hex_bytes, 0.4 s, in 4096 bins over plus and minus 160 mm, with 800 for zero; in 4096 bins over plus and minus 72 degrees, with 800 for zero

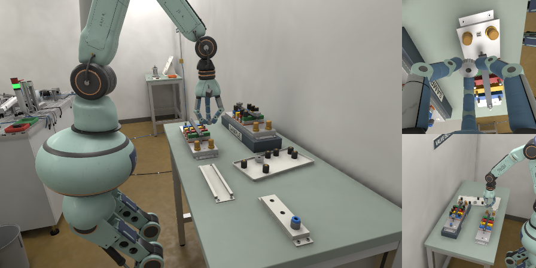R 18 261 842, 1 100 0, -88 1 47, 23, tips 0 -20 146, 16 9 146, -17 9 146. Base. Camera 390, -2 35 94, 100 4 0

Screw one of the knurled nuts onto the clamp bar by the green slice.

7F099092A7F680466BF18800800800800800800800800800800800800
